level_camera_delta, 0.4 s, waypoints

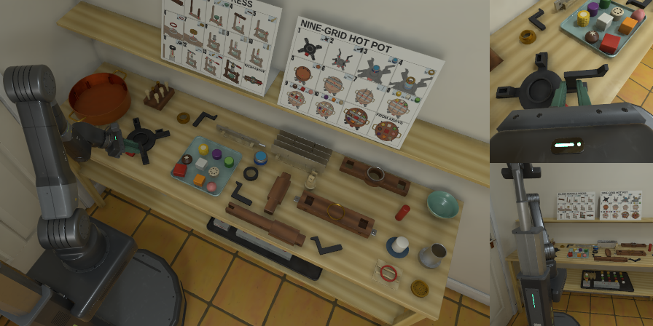R -429 1264 866, 67 71 22, 31 0 -95, 19. Base. Camera 1336, 0 85 53, 100 0 0

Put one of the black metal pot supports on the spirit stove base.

R501503500500500500517 B500500500
